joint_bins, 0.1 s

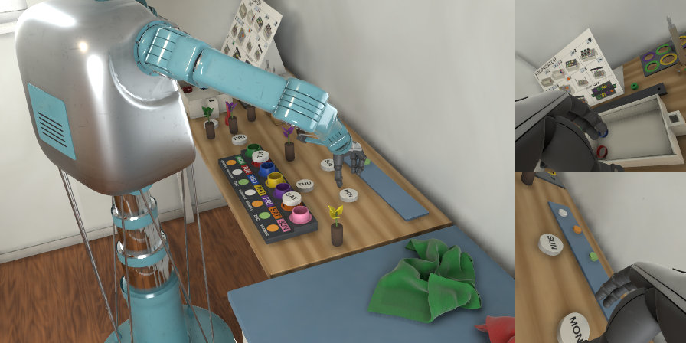R joints 55 71 -91 97 32 -26 58, 441 -390 69, -1 1 -100, 100 10 -1, 60, tips 15 10 124, 21 85 126, 5 84 125. L joints 19 57 -8 112 45 -77 28, 472 399 243, 0 0 -100, -100 -8 0, 47, tips 15 -16 125, 21 -78 126, 4 -78 126. Torso joints 413. Base. Camera -688 -1311 983, 56 64 -52, 72 -69 -8

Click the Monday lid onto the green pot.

128 127 128 126 128 129 128 158 128 128 128 128 128 128 128 128 128 128 128 128 128 128 128 128 125 128 128 128 128 128 128 128 128 128 128 128 128 128
